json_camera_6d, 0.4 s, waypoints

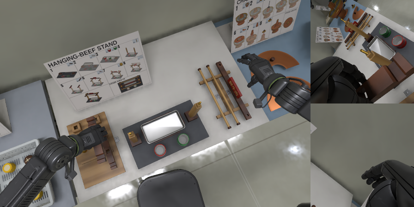R 315 -110 736, -12 -4 99, -31 -95 -8, 81, tips 9 -12 102, 18 86 105, 3 84 105, -10 84 102, -23 83 89. L -213 132 748, -19 14 97, -88 41 -23, 22, tips 10 -23 107, 19 -57 105, 3 -59 105, -10 -67 102, -23 -69 92. Base. Camera 1047, 0 -28 -96
{"right": {"position": [0.315, -0.110, 0.736], "rotation": [-0.942, 0.321, -0.097, -0.314, -0.946, -0.076], "gripper": 0.081, "thumb": [0.009, -0.012, 0.102], "index": [0.018, 0.086, 0.105], "middle": [0.003, 0.084, 0.105], "ring": [-0.010, 0.084, 0.102], "little": [-0.023, 0.083, 0.089]}, "left": {"position": [-0.213, 0.132, 0.748], "rotation": [0.427, 0.903, -0.051, -0.885, 0.405, -0.229], "gripper": 0.022, "thumb": [0.010, -0.023, 0.107], "index": [0.019, -0.057, 0.105], "middle": [0.003, -0.059, 0.105], "ring": [-0.010, -0.067, 0.102], "little": [-0.023, -0.069, 0.092]}, "base": [0.000, 0.000, 0.000]}

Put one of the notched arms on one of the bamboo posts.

{"right": {"position": [0.316, -0.111, 0.737], "rotation": [-0.942, 0.321, -0.098, -0.314, -0.946, -0.076], "gripper": 0.080, "thumb": [0.009, -0.011, 0.103], "index": [0.018, 0.086, 0.105], "middle": [0.004, 0.084, 0.105], "ring": [-0.010, 0.083, 0.102], "little": [-0.023, 0.083, 0.088]}, "left": {"position": [-0.100, 0.105, 0.752], "rotation": [0.462, 0.885, -0.053, -0.862, 0.434, -0.263], "gripper": 0.008, "thumb": [0.012, -0.054, 0.097], "index": [0.018, -0.043, 0.100], "middle": [0.004, -0.044, 0.099], "ring": [-0.010, -0.067, 0.102], "little": [-0.023, -0.069, 0.092]}, "base": [0.000, 0.000, 0.000]}
